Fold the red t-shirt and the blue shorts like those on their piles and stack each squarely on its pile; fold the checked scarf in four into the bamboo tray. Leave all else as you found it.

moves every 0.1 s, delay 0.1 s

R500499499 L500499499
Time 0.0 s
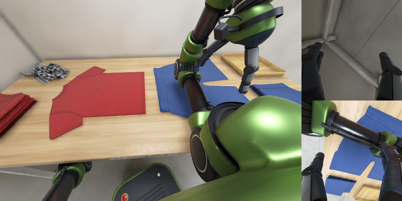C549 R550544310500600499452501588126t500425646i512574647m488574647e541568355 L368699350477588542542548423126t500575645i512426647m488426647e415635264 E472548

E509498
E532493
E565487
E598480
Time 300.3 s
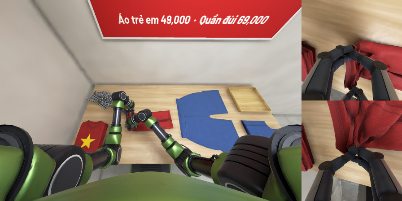C558 R461698306475597496596525514000t500499640i512501643m488502643e548656247 L450697341475597497596526514000t500505641i512494644m488495644e445655256 E500557

R532480501499500510500 L531479504498500510500
R529482501499499509500 L528482504499500509500
R523486501499499507500m500485492 L523486502499500507500
R517490500499500505500 L518489501500500505500
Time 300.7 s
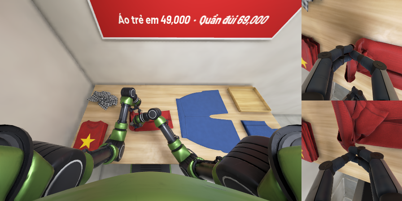C558 R470691307464593495592536513000t500500640i512501643m488501643e554657241 L460690343464593495592537514000t500505641i512494644m488495644e449654261 E500557

R510494500t500494506i500502504m500503504 L511493500
R505497499i500503504
hold
Rt500506497i500493497m500494497
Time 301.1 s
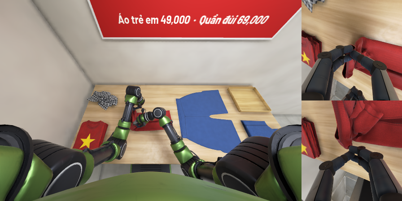C558 R474688307460591494590541513000t500497644i512503646m488503646e555657239 L464688344460591494590541514000t500505641i512494644m488495644e451653263 E500557

Rt500506497i500494497m500494497
Rt500501500i500498499m500498500
Rt500499501m500499500
Rt500498501i500500499m500499500
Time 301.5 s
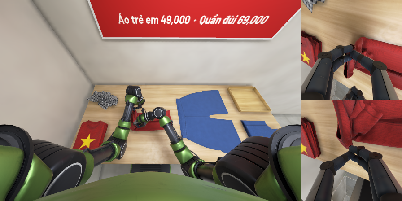C558 R475689307460591494590541513000t500497644i512503646m488503646e555657239 L464688344460591494590541514000t500505642i512494644m488495644e451653263 E500557

Rt500498500i500501500m500500499
Rm500501500
Rt500499500i500499500m500500499
Rm500499500
hold
hold
hold
Ri500500499
hold
Rm500500499
Rt500499500
Rm500501500
hold
hold
Ri500501500
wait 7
R497500499t500498500
R495501498t500493501i500506501m500506501
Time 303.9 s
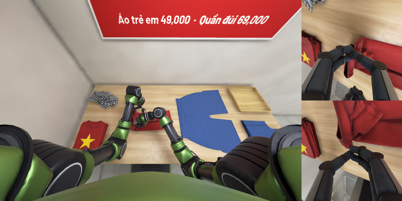C558 R475689307460591494591540513000t500496643i512504646m488504646e555657239 L464688344460591494590541514000t500505641i512494644m488495644e451653263 E500557

R491502497t500480502i500518502m500518502
R488503497t500473502i500526502m500525501
R486505497t500475501i500525501m500525500
R485508497501499500500
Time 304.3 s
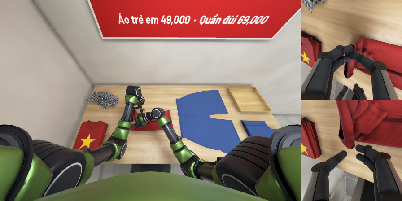C558 R472689307460591494591540513028t500476645i512522648m488521647e555657240 L464688344460591494590541514000t500505641i512494644m488495644e451653263 E500557

R485511499t500493500i500508499
R486514500501500499500t500498500m500503500
R488516501
R491517501500500499500t500501500
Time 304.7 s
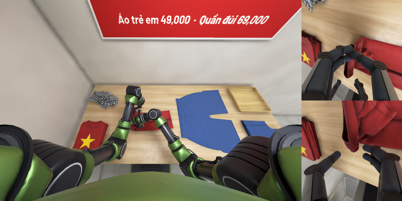C558 R467693307461592494591540514050t500466645i512533647m488533647e553657241 L464688344460591494590541514000t500505641i512494644m488495644e451653263 E500557

R493518500500500498500i500499500
R495518500m500499500
R497518500501500498500t500501500
R499516500501500498500
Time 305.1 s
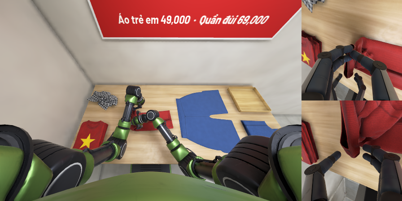C558 R465699307462592494591538514049t500466645i512533647m488533647e552657243 L464688344460591494590541514000t500505641i512494644m488495644e451653263 E500557

R499513500501500498500
R500510500
hold
R500503499
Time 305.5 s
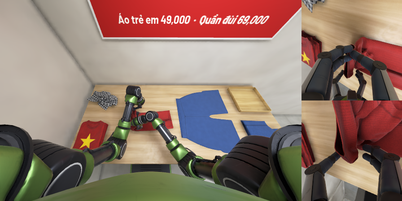C558 R465703307464593495592536514049t500467645i512532647m488532647e552656243 L464688344460591494590541514000t500505641i512494644m488495644e451653263 E500557

R500501499
hold
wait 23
Rt500504500i500495500m500495500
Rt500505500
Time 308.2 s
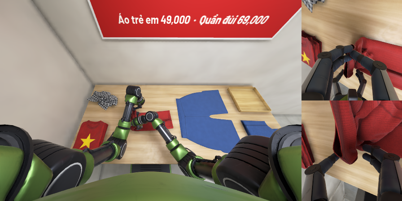C558 R465704307464593495592536514048t500467645i512532647m488532647e552656243 L464688344460591494590541514000t500505641i512494644m488495644e451653263 E500557

Rt500505500i500495500m500494500
Rt500505500i500495500m500494500
Rt500505500i500495500m500494500
Rt500505500i500495500m500494500
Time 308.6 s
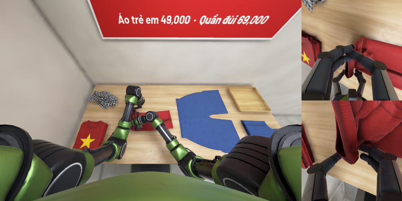C558 R465704307464593495592536514036t500473645i512526647m488526647e552656243 L464688344460591494590541514000t500505641i512494644m488495644e451653263 E500557

Rt500505500i500495500m500494500
Rt500505500i500495500m500494500
Rt500505500i500495500m500494500
Rt500505500i500495500m500494500
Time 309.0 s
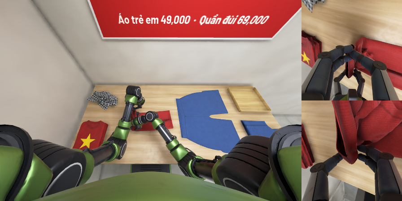C558 R465704307464593495592536514024t500479645i512521647m488519647e552656243 L464688344460591494590541514000t500505641i512494644m488495644e451653263 E500557

Rt500505500i500495500m500494500
Rt500505500i500495500m500494500
Rt500505500i500495500m500494500
Rt500505500i500494500m500494500
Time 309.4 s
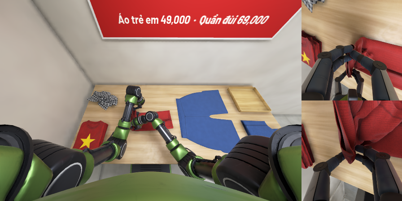C558 R465704307464593495592536514012t500484645i512515647m488512647e552656243 L464688344460591494590541514000t500505641i512494644m488495644e451653263 E500557

Rt500505500i500494500m500494500
Rt500505500i500494500m500494500
Rt500505500i500494500m500494500
Rt500505500i500494500m500494500
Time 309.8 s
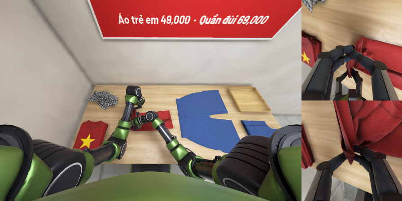C558 R465704307464593495592536514001t500490646i512509647m488506647e552656243 L464688344460591494590541514000t500505641i512494645m488495644e451653263 E500557

Rt500506499i500494499m500494499
Rt500503499i500493499
Rt500509496i500492497m500491496
Rt500521489i500484492m500481491
Rt500531480i500476485m500473484
Rt500533478i500474484m500472483
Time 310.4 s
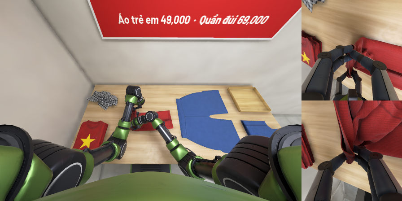C558 R465704307464593495592536514000t500491646i512505647m488503648e552656243 L464688344460591494590541514000t500505641i512494645m488495644e451653263 E500557

Rt500532479i500475485
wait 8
R500499499
R501496499
R503492500
R506487500500500501500 L501499499
R509483501499500502500 L502499499
